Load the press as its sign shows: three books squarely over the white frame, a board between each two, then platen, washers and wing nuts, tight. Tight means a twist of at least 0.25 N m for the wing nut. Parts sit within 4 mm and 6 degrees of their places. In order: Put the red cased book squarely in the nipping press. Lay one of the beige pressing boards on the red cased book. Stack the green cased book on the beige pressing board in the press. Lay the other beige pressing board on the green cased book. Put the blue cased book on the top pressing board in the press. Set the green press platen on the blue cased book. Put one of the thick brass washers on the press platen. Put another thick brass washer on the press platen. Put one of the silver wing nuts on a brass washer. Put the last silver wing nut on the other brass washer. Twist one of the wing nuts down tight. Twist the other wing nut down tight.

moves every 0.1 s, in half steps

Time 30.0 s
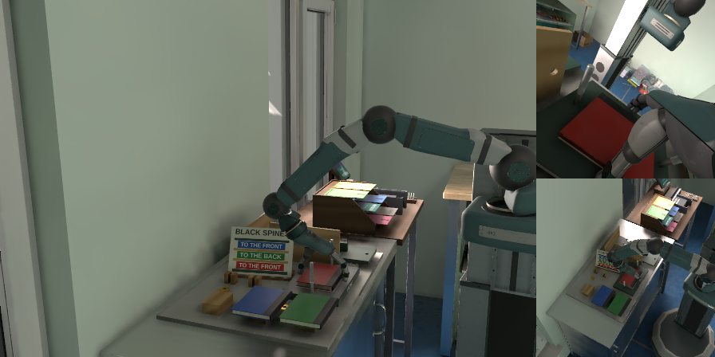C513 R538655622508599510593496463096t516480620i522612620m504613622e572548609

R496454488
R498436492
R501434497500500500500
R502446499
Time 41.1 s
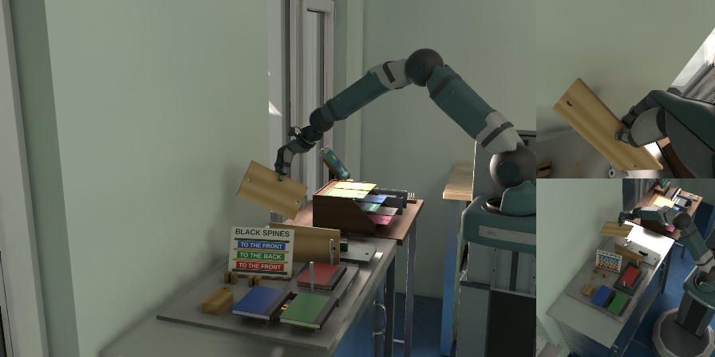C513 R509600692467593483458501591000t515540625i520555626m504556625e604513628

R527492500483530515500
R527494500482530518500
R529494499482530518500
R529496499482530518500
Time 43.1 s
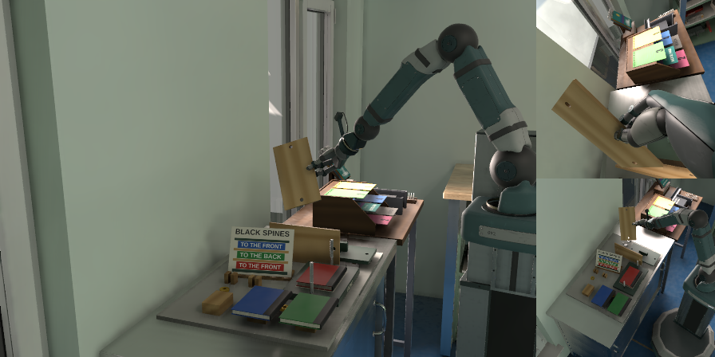C513 R535593691408539509534562571000t516540625i523554626m504556625e621498618

R524496495481526521500
R526496494481526521500
R526494494481526521500
R525494496481526521500
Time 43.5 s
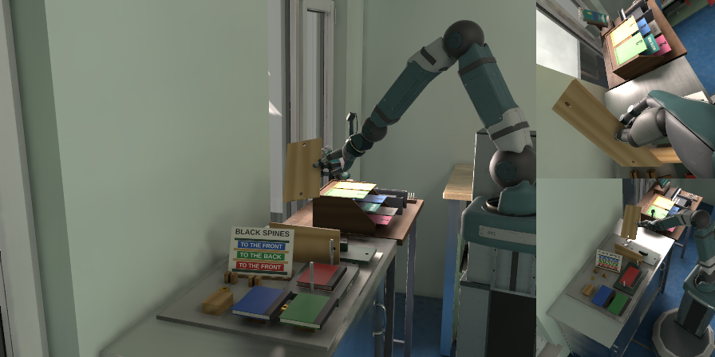C513 R540592690407528522536576555000t516540625i523554626m504556625e624497616

R524496495481526521500
R524496495482526522500
R524496495482526522500
R524494495479526521500
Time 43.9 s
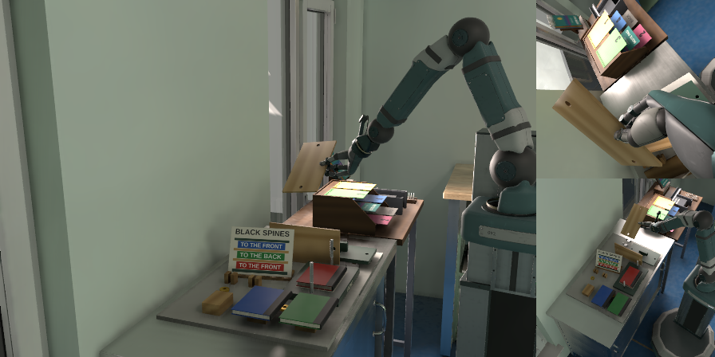C513 R545591690409517537532587538000t516540625i523554626m504556625e627495614

R524494495479526521500
R524494495480526523500
R522496496482526522500
R524502495482526522500
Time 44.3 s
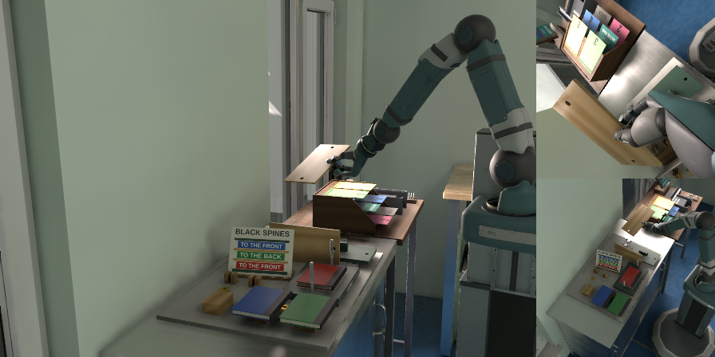C513 R550590689415509552522595520001t516540625i523554626m504556625e629494612

R522522496481524521500
R521554496483522520500
R515580499487516515500
R509594500493510508500
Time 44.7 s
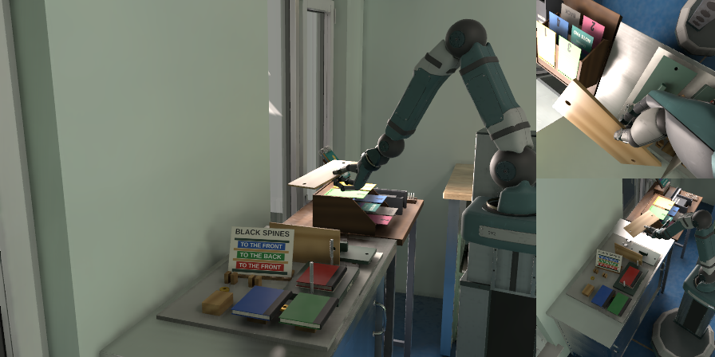C513 R554601689422505562512599507001t516540625i523554626m504556625e625496616

R502584499
R502564499
R502538499500500500500
R502516499
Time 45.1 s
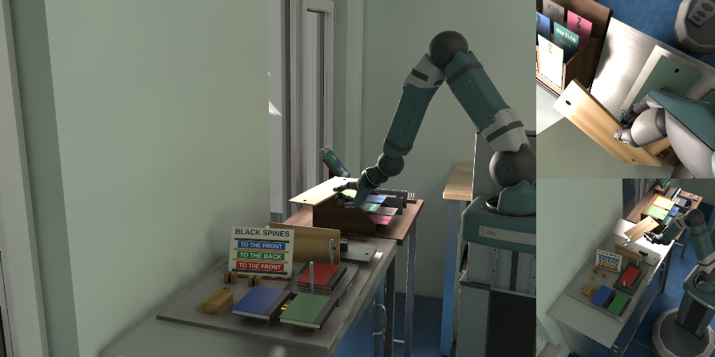C513 R554613689423505563512599506001t516539625i523554626m504556625e617503624

hold
hold
hold
hold
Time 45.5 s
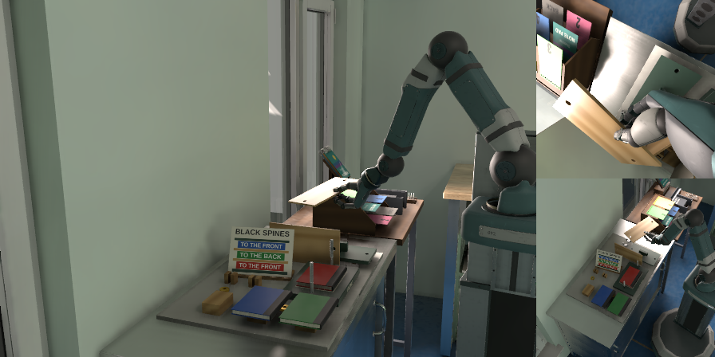C513 R554613689423506563512599506001t516539625i523554626m504556625e617503624

B500500502
B500500509
B500500519
R499500498 B499500530
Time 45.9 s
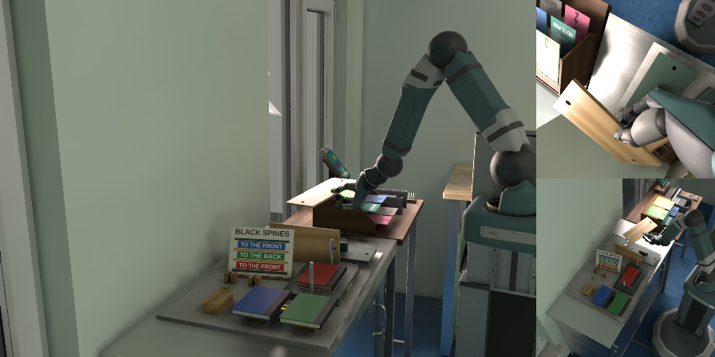C513 R551613685420506560512599506001t516539625i523554626m504556625e617503623

B499500540
B499500550
B499500558
R499498498 B499500565
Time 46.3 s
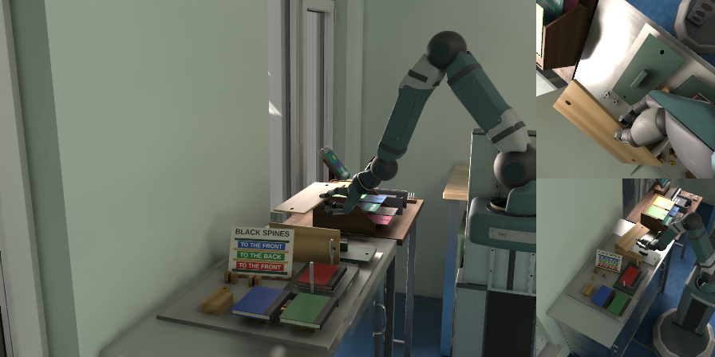C513 R541613669412506548511599508001t516539625i523554626m504556625e614503617

B498500571
Rt505523491i496483492 B498500576
R500500498 B498500580
B499500584
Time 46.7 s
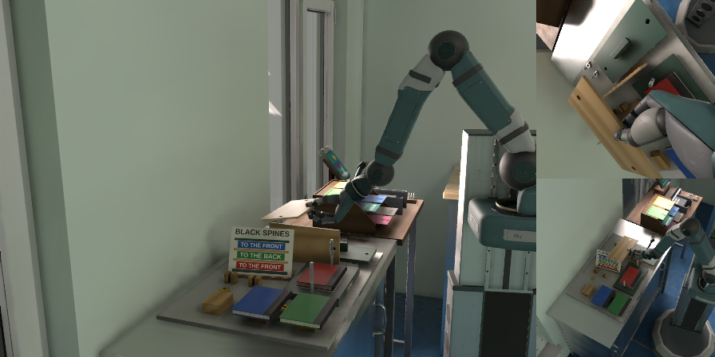C513 R529613642404506527509599510000t517539625i516555626m504553624e613503608

Ri503484494 B499500585
Rt501523490i504483493m500498498 B498500586
B498500585
Rt498522491i499481492m500498499 B498500582
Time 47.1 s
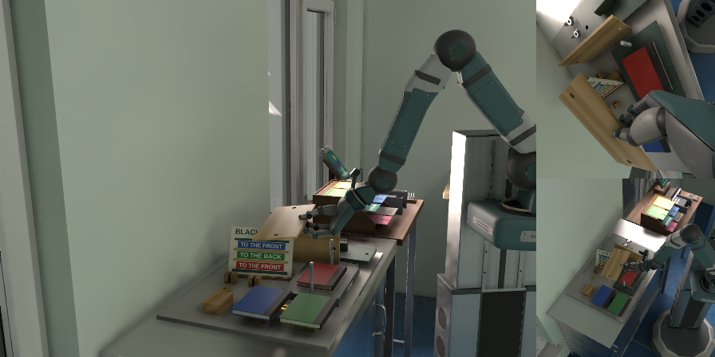C513 R524613610400506503506599511000t520539625i525554626m504555624e613503597

B499500578
B499500573
Rt498524491i494484493m501494498 B499500567
B498500560
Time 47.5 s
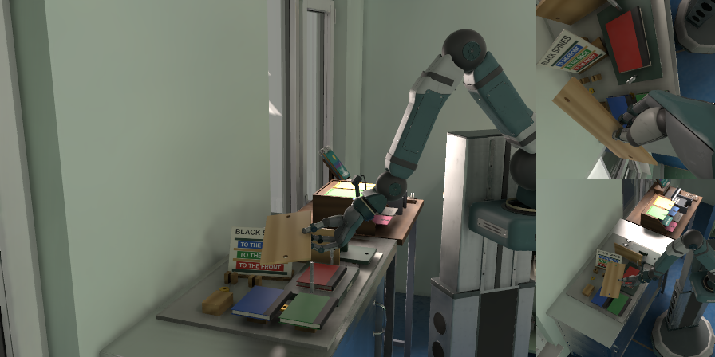C513 R526613582402506483503599512001t518539625i523554626m504555625e616503588

R499500502 B498500551
B499500543
B500500533
B500500523
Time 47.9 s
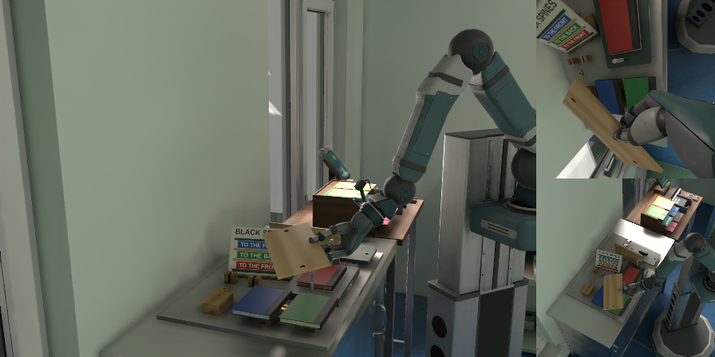C513 R529613567404506472502599513000t517539626i521554626m505554625e618503583

R500498500 B500500512
R500498504 B502500501
Rt500524490m500495498 B510500490
R501500498 B521500479
